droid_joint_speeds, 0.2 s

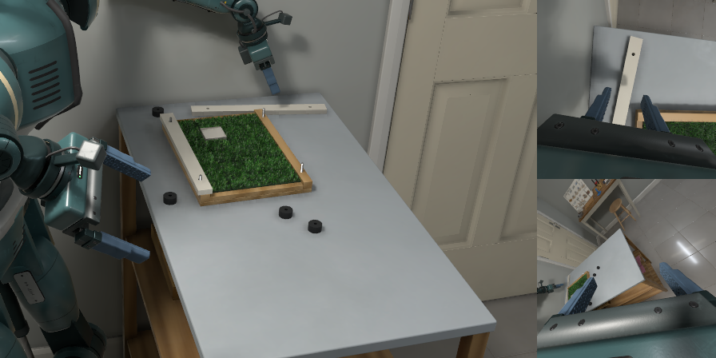R joints -14 53 59 140 -84 89 29, 332 -337 368, 70 40 -59, 18 -90 -40, 110. L joints 28 80 -45 63 -88 47 -8, 433 674 78, 39 11 -92, 26 -97 -1, 53. Torso joints 467. Base. Camera 534 -1245 1001, -4 85 -53, 99 9 7

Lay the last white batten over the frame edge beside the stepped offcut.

[0.00, 0.01, -0.01, 0.00, 0.00, 0.00, 0.00, 0.00, 0.04, -0.12, 0.00, -0.14, -0.04, 0.00, -0.07, 0.52, 0.000, 0.000, 0.000, 0.00]
